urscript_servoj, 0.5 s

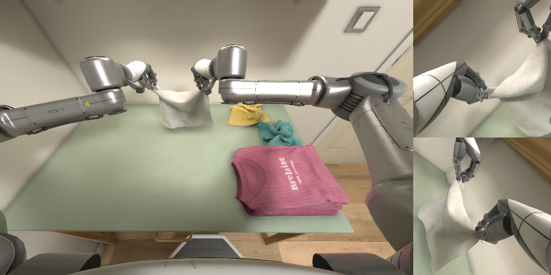R joints 78 44 -71 116 32 -63 52, 687 18 1014, 45 -1 -89, 66 68 32, 0, tips 17 44 135, 25 56 136, 3 54 135, -11 51 131. L joints 58 71 -57 125 26 -60 66, 689 233 1012, 45 0 -89, -87 25 -43, 0, tips 18 -49 134, 24 -67 134, 7 -63 137, -11 -60 131. Torso joints 632. Base. Head 0 49. Camera 134 1 1327, 66 0 -76, 0 -100 0
servoj([1.3700, 0.7719, -1.2468, 2.0188, 0.5618, -1.0968, 0.9043]) # right
rq_move(255) # right
set_thumb([0.017, 0.044, 0.135]) # right
set_index([0.025, 0.056, 0.136]) # right
set_middle([0.003, 0.054, 0.135]) # right
set_ring([-0.011, 0.051, 0.131]) # right
servoj([1.0041, 1.2307, -0.9975, 2.1886, 0.4513, -1.0475, 1.1580]) # left
rq_move(255) # left
set_thumb([0.018, -0.049, 0.134]) # left
set_index([0.024, -0.067, 0.134]) # left
set_middle([0.007, -0.063, 0.137]) # left
set_ring([-0.011, -0.060, 0.131]) # left
set_torso([0.632])
set_base([0.000, 0.000, 0.0000])
set_head([-0.0002, 0.8515])

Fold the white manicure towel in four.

servoj([1.3969, 0.7417, -1.2335, 1.9348, 0.5382, -1.0761, 0.8795]) # right
set_thumb([0.022, 0.080, 0.116]) # right
set_index([0.020, 0.035, 0.126]) # right
set_middle([0.005, 0.043, 0.129]) # right
set_ring([-0.011, 0.052, 0.131]) # right
servoj([1.0303, 1.2171, -0.9787, 2.1126, 0.4465, -0.9893, 1.1116]) # left
set_thumb([0.022, -0.082, 0.116]) # left
set_index([0.023, -0.052, 0.129]) # left
set_middle([0.006, -0.047, 0.130]) # left
set_base([0.000, 0.000, 0.0001])
set_head([-0.0026, 0.8513])
